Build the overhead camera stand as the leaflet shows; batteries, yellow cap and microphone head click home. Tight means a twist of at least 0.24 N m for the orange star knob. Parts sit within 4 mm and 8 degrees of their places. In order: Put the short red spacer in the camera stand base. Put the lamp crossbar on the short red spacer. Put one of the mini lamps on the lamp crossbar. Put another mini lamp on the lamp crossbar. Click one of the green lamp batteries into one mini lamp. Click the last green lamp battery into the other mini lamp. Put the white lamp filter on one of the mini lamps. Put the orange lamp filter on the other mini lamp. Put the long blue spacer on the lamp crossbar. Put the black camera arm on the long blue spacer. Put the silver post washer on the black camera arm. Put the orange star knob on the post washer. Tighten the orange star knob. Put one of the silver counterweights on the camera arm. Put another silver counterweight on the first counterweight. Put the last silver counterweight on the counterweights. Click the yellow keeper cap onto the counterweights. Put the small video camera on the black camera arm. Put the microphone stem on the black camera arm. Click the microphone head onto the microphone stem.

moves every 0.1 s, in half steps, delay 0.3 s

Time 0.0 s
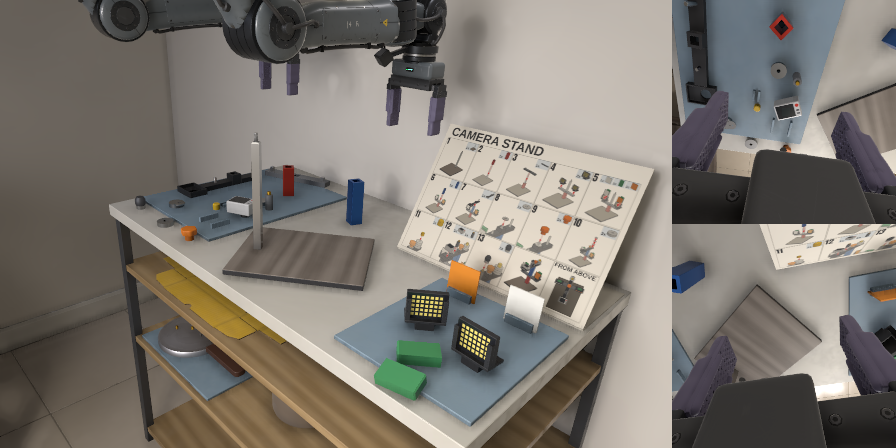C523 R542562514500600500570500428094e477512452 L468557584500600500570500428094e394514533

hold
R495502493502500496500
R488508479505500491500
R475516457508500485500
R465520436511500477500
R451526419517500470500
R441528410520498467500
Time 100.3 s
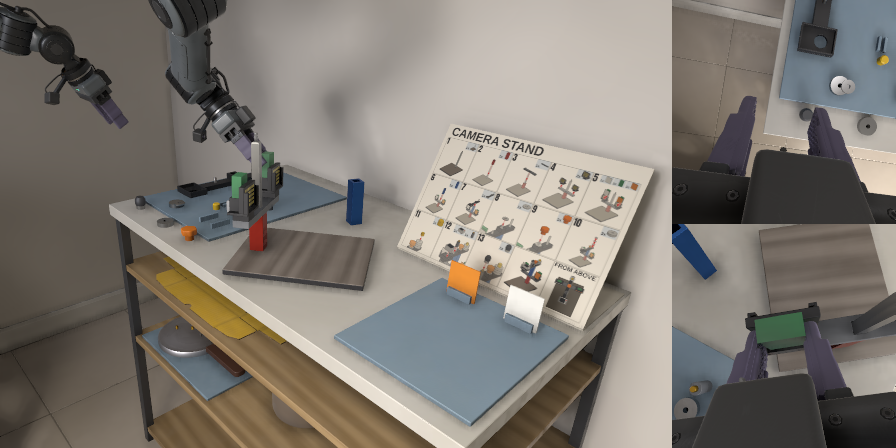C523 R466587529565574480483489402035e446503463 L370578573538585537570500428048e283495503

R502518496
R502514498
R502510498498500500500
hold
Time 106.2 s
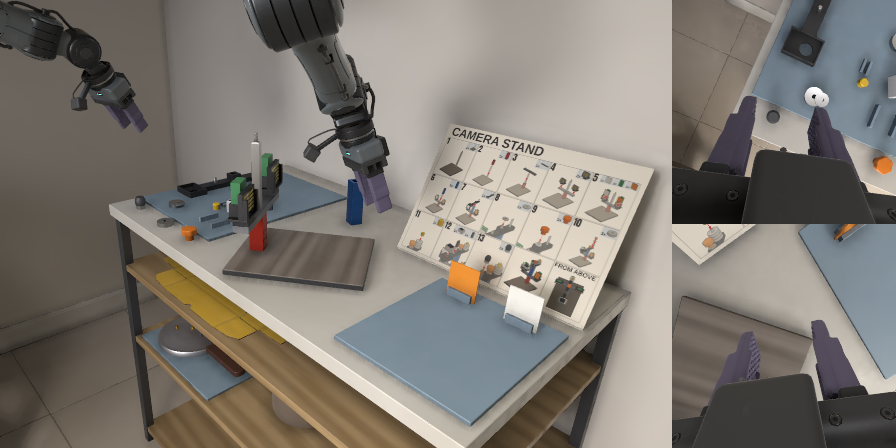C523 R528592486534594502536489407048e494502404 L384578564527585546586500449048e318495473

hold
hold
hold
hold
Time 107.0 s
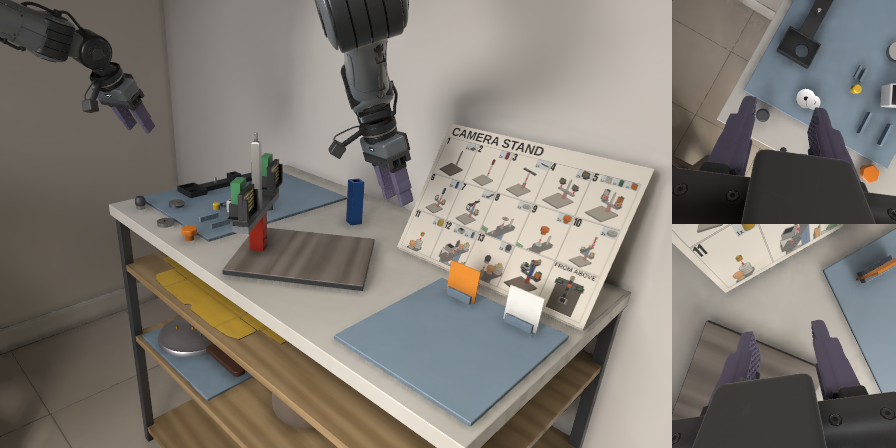C523 R536592494534594505542489410048e509502410 L388578563523585547590500455048e329495468

R542510447477492529500
R560514429480490533500
R573516415484488532500
R579518413491488525500
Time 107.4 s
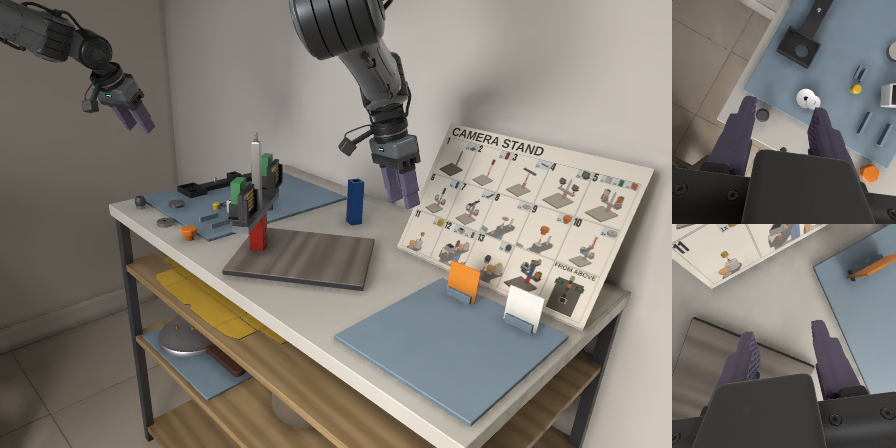C523 R540593490524597498545487412048e500506412 L388578563523585547590500455048e329495468

R583516416498488516500
R587514416503488510500e562486499
R587514418505488507500
R586514420507488505500
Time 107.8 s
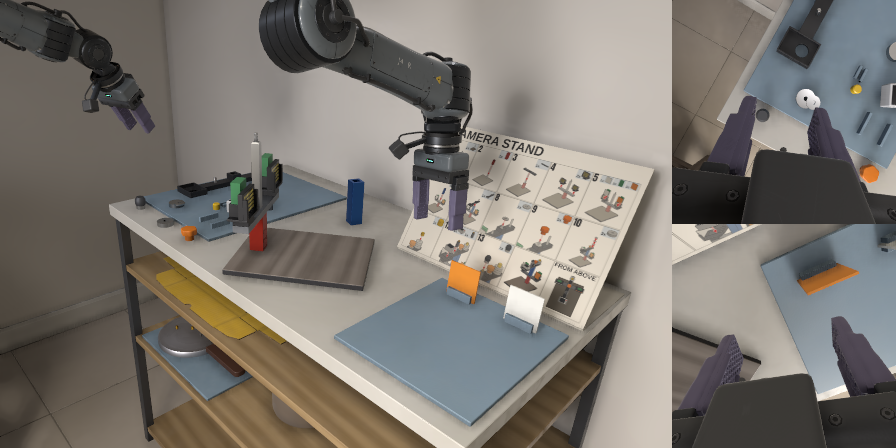C523 R554597473503599488556488418081e494511424 L388578563523585547590500455048e329495468

R578514427508490503500
R567512438508490501500
R555508450506492501500
R538506465504494500500
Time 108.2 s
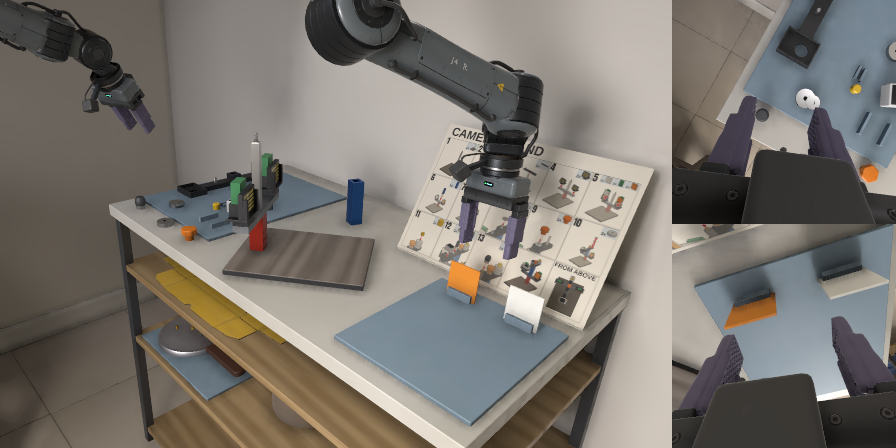C523 R573600455497600491564495423081e509507423 L388578563523585547590500455048e329495468

R524504477
R509502489502498500500
hold
hold
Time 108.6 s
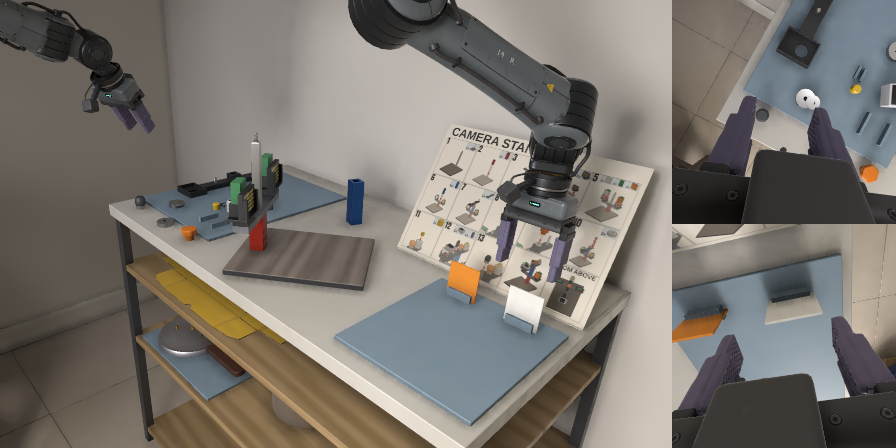C523 R586602443496600496569500427081e521501422 L388578563523585547590500455048e329495468

R500500500
R500502500
R500512500
R498522500498500500500
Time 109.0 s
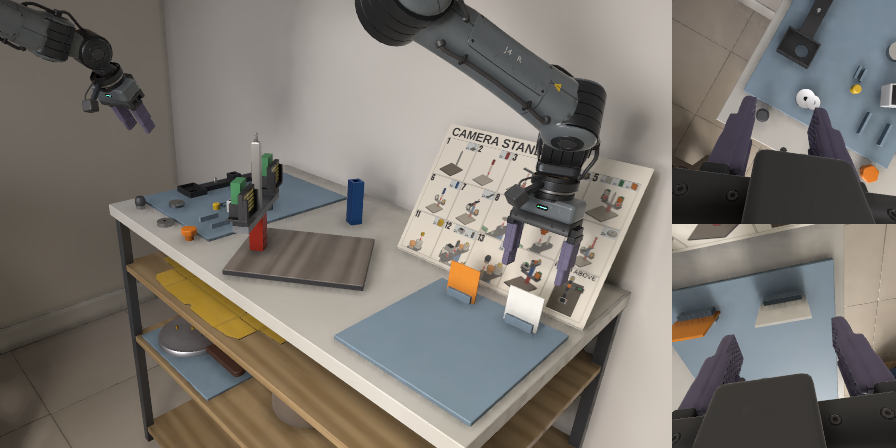C523 R587603442496600497569501428081e522500422 L388578563523585547590500455048e329495468

R498534500
R498540502
R498536500
R498526498
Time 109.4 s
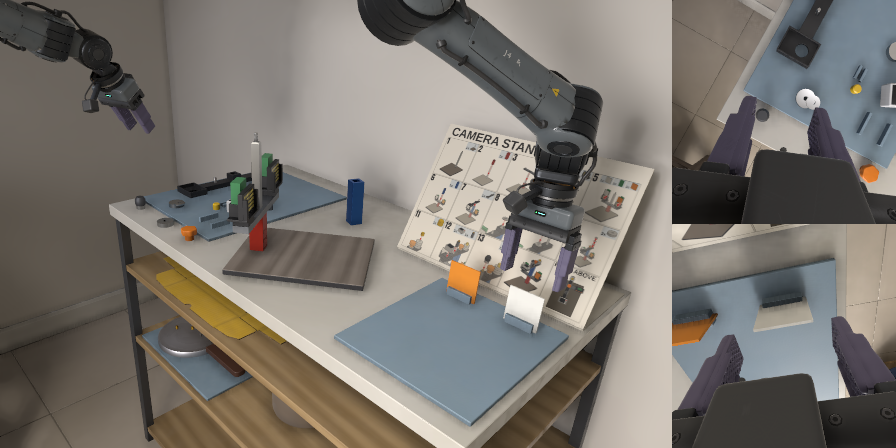C523 R587606442496600496569500428081e523500423 L388578563523585547590500455048e329495468

R500518498500498500500
R500514498
hold
R500502500
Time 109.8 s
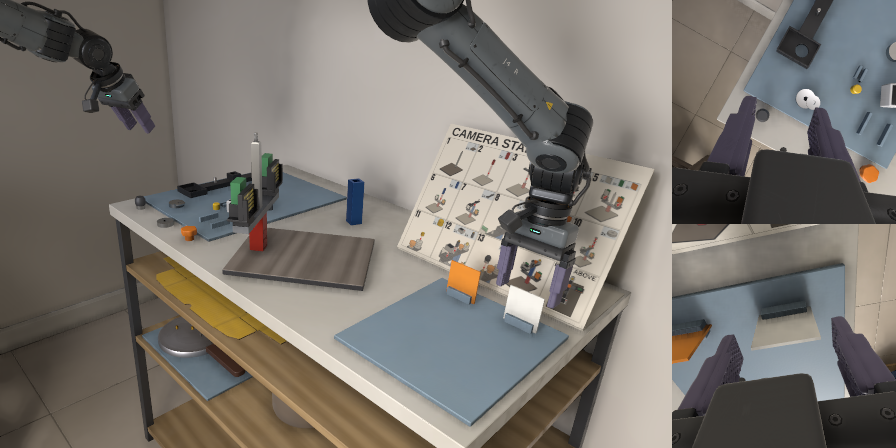C523 R586613442496600496569500428081e526499428 L388578563523585547590500455048e329495468

hold
R500500500500500500460
R500500500500500500460
R500500500500500500460
R500500500
